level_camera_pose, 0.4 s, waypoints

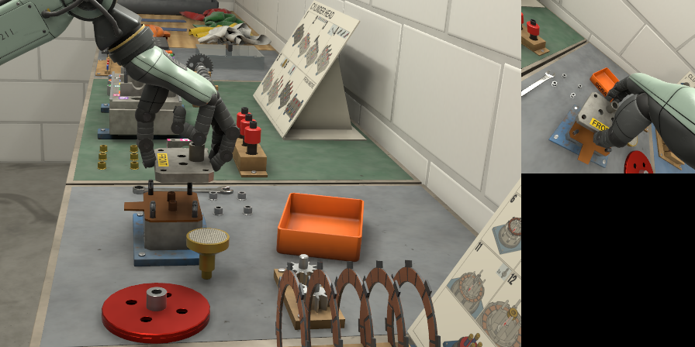R -95 324 1046, 0 100 0, 99 0 16, 74, tips 20 11 149, 31 104 150, 8 104 150, -14 50 69. Camera 452, 2 31 95, 100 -5 0
R476581512500600500599500516074t500500500i500500500m500500500r500500500

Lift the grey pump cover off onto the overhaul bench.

R493584529500600500599500516060t502529496i499485499m500485498r500500499
